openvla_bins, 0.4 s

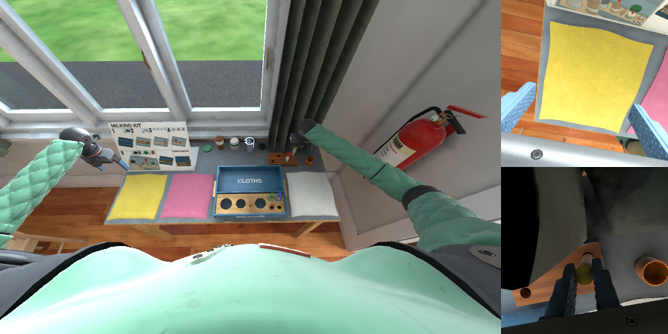R 270 -124 1000, 0 30 95, 100 -1 1, 19. L -663 4 812, 0 54 84, 100 0 0, 110. Base. Head 0 57. Camera 902, 0 -54 -84

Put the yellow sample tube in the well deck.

127 108 89 128 128 128 31 128 128 128 128 128 128 255 128 128 128 128 128
